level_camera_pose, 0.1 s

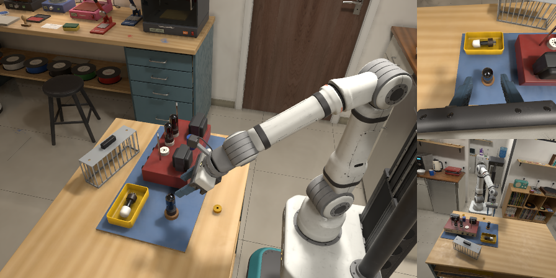R -57 679 600, -65 75 14, 18 -3 98, 50. Base. Camera 1698, 1 65 76, 100 -2 0
R486670400435575514518497598050 B500500500

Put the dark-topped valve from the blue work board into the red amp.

R487678400433573515521500598050
